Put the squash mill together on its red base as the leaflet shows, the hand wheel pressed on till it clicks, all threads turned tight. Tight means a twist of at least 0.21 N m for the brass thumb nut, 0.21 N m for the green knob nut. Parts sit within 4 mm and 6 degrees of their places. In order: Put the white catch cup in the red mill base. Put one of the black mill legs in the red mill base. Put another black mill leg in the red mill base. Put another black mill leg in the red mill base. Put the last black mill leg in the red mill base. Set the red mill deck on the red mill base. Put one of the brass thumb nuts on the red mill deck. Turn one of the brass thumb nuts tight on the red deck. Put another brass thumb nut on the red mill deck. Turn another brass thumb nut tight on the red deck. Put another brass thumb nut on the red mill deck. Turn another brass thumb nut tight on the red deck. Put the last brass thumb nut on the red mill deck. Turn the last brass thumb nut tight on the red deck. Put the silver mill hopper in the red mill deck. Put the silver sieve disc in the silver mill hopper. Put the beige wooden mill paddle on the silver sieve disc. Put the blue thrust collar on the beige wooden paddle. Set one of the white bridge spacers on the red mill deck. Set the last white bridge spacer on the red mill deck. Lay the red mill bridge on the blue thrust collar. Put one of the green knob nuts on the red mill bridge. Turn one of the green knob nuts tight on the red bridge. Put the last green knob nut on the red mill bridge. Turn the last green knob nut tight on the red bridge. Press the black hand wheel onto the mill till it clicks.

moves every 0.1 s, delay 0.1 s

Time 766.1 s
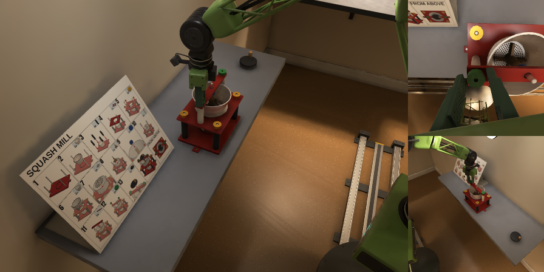C546 R501662450500600501500499600035e594539414

R500500500500459500500
R500500501500460500500
R500500500500460500500
R500500500500460500500
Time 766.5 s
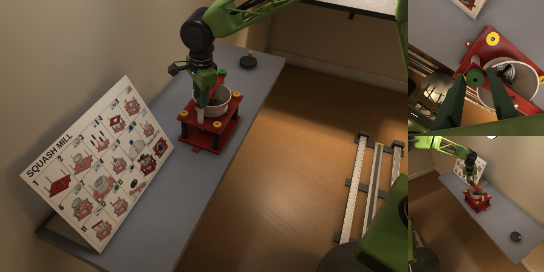C546 R501661450500600500442499582035e594539414

R500500500500460500500
R500500500500460500500
R500500500500460500500
R500500500500459500500
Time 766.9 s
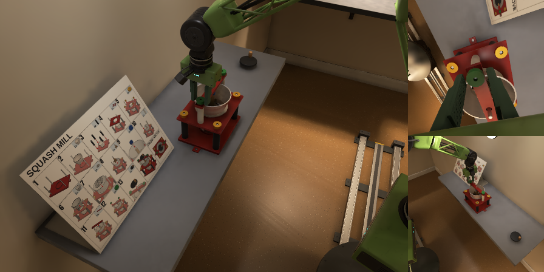C546 R501661450499600500406500534035e594539414

R500500500500459500500
R500500500500460500500
R500500500500460500500
R500500500500460500500
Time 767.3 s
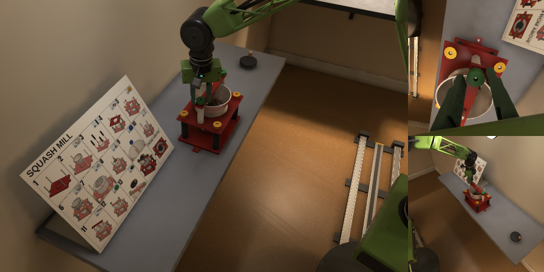C546 R501662450500600500404500473035e594539414

R500500500500468500500
R500500500500484500500
R500500500500497500465
hold
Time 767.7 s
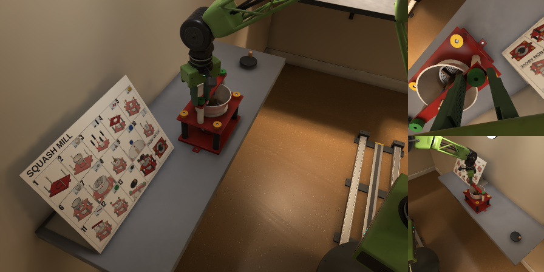C546 R501661450500600500420500440035e594539414

R500500500500509500500
R500499500500524500500
R500499500500536500500
R500499500500540500500
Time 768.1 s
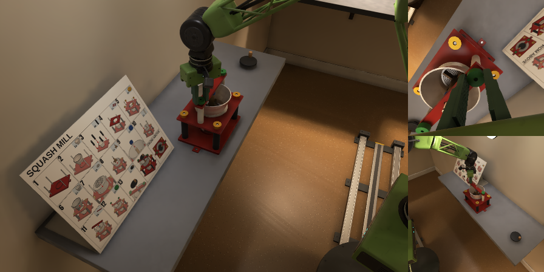C546 R501662450500600500408500461025e594539414

R500499500500540500500
R500499500500540500500
R500499500500541500500
R499499500500541500500
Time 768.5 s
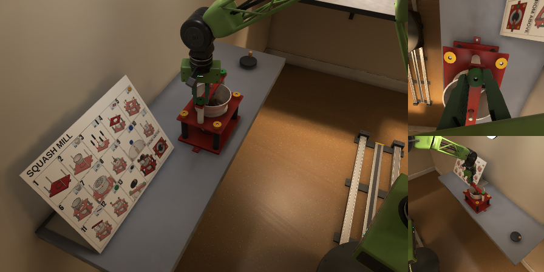C546 R501662450500600500402500521025e594539414

R499499500500540500500
R499499500500540500500
R499499500500541500500
R499499500500541500500
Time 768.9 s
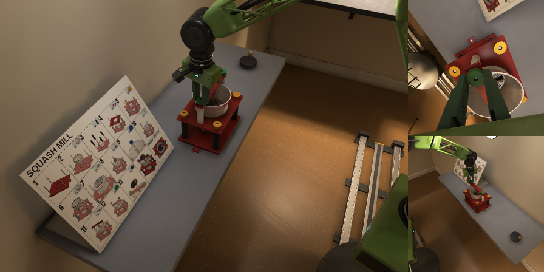C546 R501662450500600500433500574025e594539414

R499499500500540500500
R499499500500540500500
R499499500500540500500
R498499501500540500500
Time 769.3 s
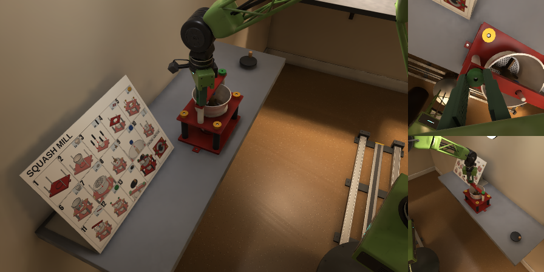C546 R502662449500600500488500599025e594539414

R498499501500541500500
R498499501500541500500
R498499501500540500500
R499499501500540500500
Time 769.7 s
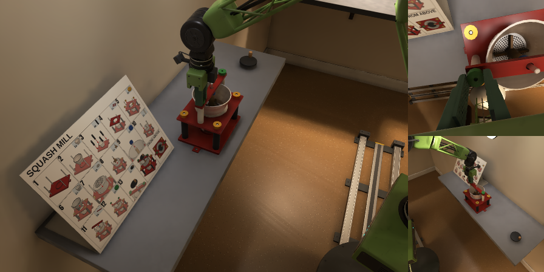C546 R502662449500600500547500588025e594539414

R499499501500540500500
R499499501500541500500
R499499501500541500500
R499499501500540500500
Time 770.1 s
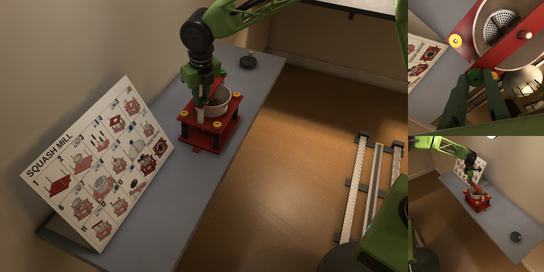C546 R501662449500600500590500544025e594539414

R499499502500540500500
R499499502500541500500
R500499502500541500500
R500499501500540500500
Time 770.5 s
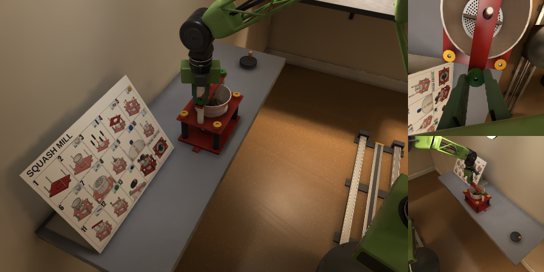C546 R501662449500600500599500484025e593539414

R500499501500540500500
R500499501500540500500
R500499502500540500500
R500499502500541500500
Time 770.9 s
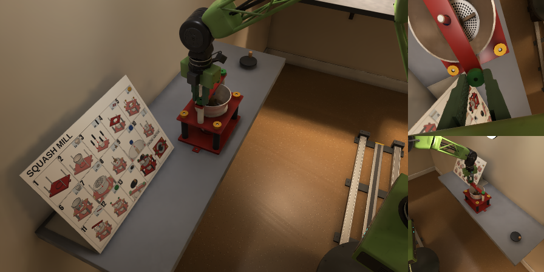C546 R501662449500600500572500431025e593539414

R500499501500541500500
R501499501500540500500
R501499501500540500500
R501499501500539500500
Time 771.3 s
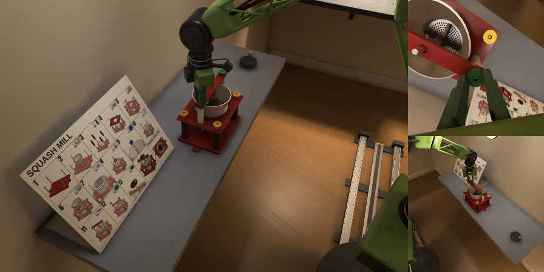C546 R501662449500600500519500402025e593539414

R501499501500527500500
R501499501500511500500
hold
hold
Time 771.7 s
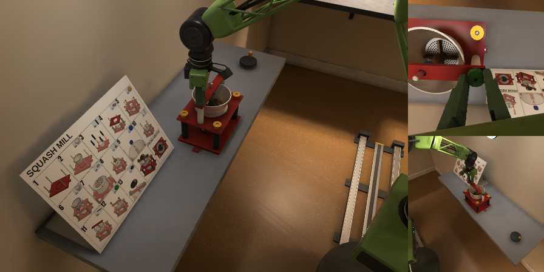C546 R501662449500600500486500401025e593539414

R501499500500499500510
R501499500500496500500
R500500500500482500500
R500501500500468500500
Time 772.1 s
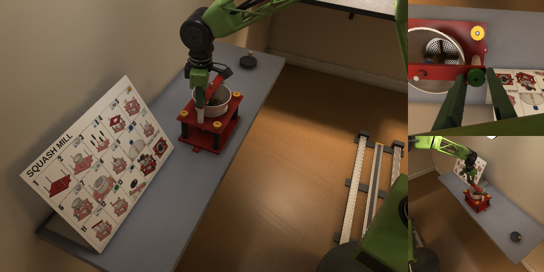C546 R501662450500600500492500400035e594539414

R500500500500462500500
R500499500500461500500
R500500500500461500500
R500500500500460500500
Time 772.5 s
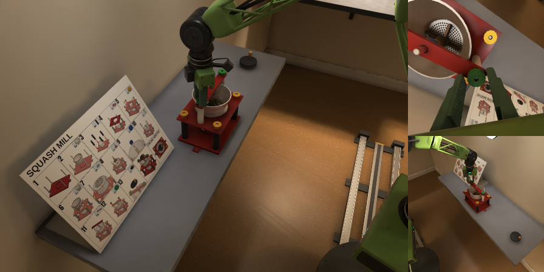C546 R501662449500600500547500412035e594539414

R500500500500460500500
R500500500500461500500
R500500500500461500500
R500500500500460500500
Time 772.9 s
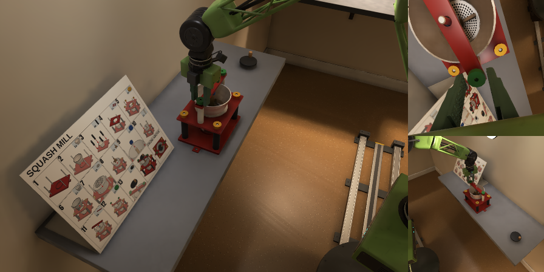C546 R501662449500600500589500454035e594539414

R500500500500460500500
R500500500500461500500
R500500500500461500500
R500500500500460500500
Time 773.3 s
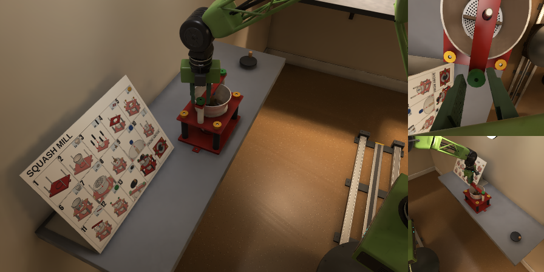C546 R501662449500600500599500513035e594539414

R500500500500460500500
R500500500500461500500
R500500500500461500500
R500500500500460500500
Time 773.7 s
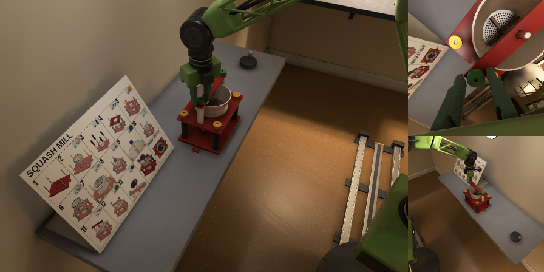C546 R501662449500600500574500567035e594539414

R500500500500460500500
R500500500500461500500
R500500500500461500500
R500500500500460500500
